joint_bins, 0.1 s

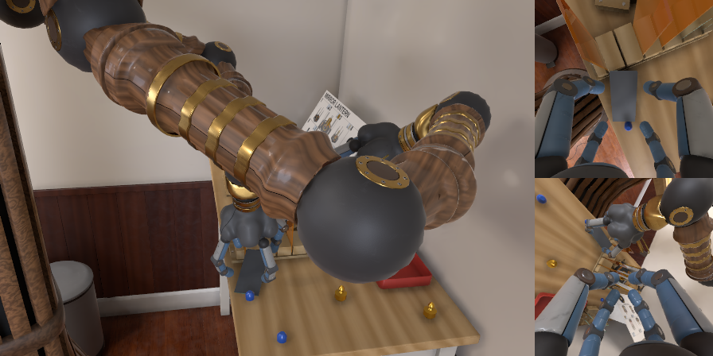R joints 87 76 -96 111 124 -80 -38, 493 -328 292, -17 75 -64, 59 60 54, 30, tips 0 -25 179, 24 0 179, 0 25 179, -24 0 179. L joints -11 71 -108 103 61 -92 -64, 383 -197 65, 20 18 -96, 98 -9 19, 99, tips 0 60 179, 59 0 179, 0 -59 179, -59 0 179. Torso joints 407. Camera -122 -893 694, 55 71 -44, 80 -60 3

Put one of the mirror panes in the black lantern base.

128 128 128 128 128 128 128 39 128 128 128 128 128 128 128 128 128 128 128 128 129 126 127 127 126 131 127 130 128 128 128 128 128 128 128 128 128 128 128 128 128
